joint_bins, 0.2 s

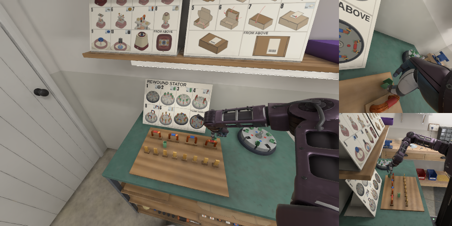R joints 105 49 -131 103 61 -80 129, 502 -316 924, 0 0 -100, 37 -93 0, 13, tips 12 21 105, 13 58 105, 6 36 62, -9 34 55, -18 33 50. Torso joints 687. Base. Head -7 39. Camera 136 -13 1419, 77 -10 -63, -13 -99 0

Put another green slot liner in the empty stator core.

122 127 128 125 124 131 131 43 128 128 128 128 128 128 128 128 128 128 128 128 128 128 128 128 128 128 128 128 128
